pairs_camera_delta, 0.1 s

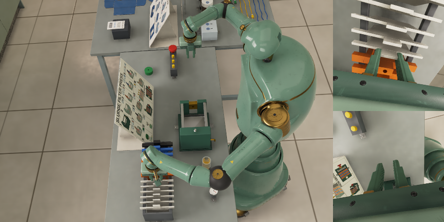R 132 -301 1852, 8 57 82, 100 -6 -6, 20. L -45 306 1568, 7 57 82, -100 5 5, 31. Base. Camera 1584, -7 -58 -81

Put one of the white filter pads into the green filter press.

R: position x=+0 y=+0 z=+0 | L: position x=-2 y=-19 z=-28 rotation rx=+0.0 ry=-0.2 rz=+0.2 grip=-31 | base forward=+0 left=+0 turn_left=+0.0
